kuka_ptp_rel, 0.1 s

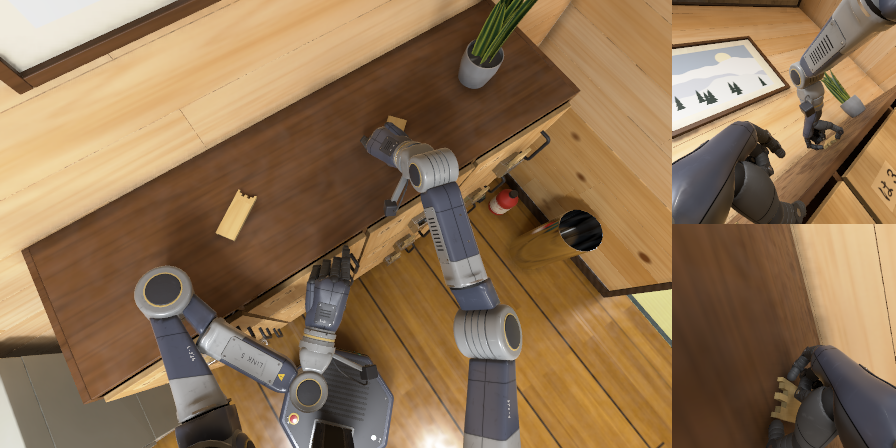R joints -9 87 -48 27 56 -60 -48, 746 47 1278, 43 -18 -88, 39 92 0, 34, tips 15 13 110, 15 80 111, 6 44 74, -10 40 66, -22 39 60. L joints 34 84 -107 138 -17 -106 94, 457 97 1321, 82 2 -58, -58 3 -81, 38, tips 15 -10 124, 15 -83 125, 6 -43 74, -10 -40 66, -21 -40 59. Torso joints 785. Camera 326 88 2035, 28 5 -96, 21 -98 1

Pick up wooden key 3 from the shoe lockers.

R: PTP_REL {A1 -0.06, A2 0.04, A3 0.02, A4 -0.15, A5 0.02, A6 0.04, A7 -0.08}
L: PTP_REL {A1 0.04, A2 0.01, A3 0.03, A4 -0.03, A5 0.03, A6 0.07, A7 0.00}
L: GRIP(37.9)
